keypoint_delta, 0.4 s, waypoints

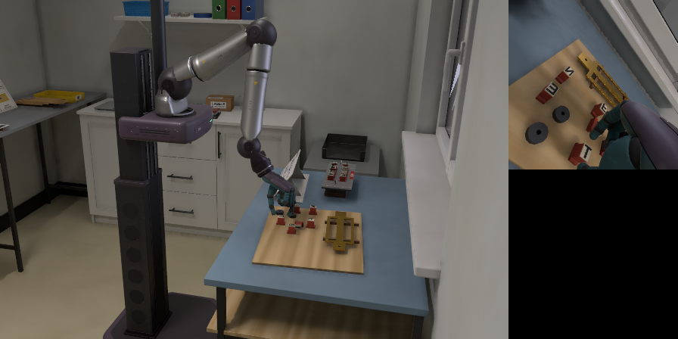R 95 700 1542, -4 98 -19, 99 0 -16, 21, tips 15 22 124, 15 72 126, 7 44 74, -10 41 66, -21 39 59. Base. Camera 750, 0 34 94, 100 -1 0

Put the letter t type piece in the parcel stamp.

R496494473504504547512504545t500500500i500500500m500500500l500500500 B500500500
